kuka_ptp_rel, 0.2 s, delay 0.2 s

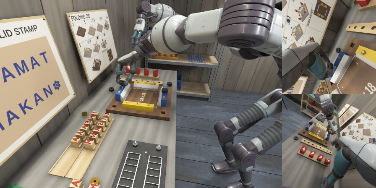R joints 131 74 -80 91 117 -78 -43, 716 -461 210, 0 1 -100, 49 87 1, 119, tips 22 -35 139, 30 150 140, 6 151 141. L joints 144 12 -113 90 59 -63 46, 865 -106 102, 29 41 -86, -82 58 0, 15, tips 21 -33 153, 23 -81 155, 9 -56 79. Torso joints 289. Camera 893 695 479, -14 -86 -50, -99 15 1

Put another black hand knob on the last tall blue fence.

L: PTP_REL {A1 -0.32, A2 -0.02, A3 -0.09, A4 -0.03, A5 -0.38, A6 0.07, A7 0.20}
L: GRIP(0.0)
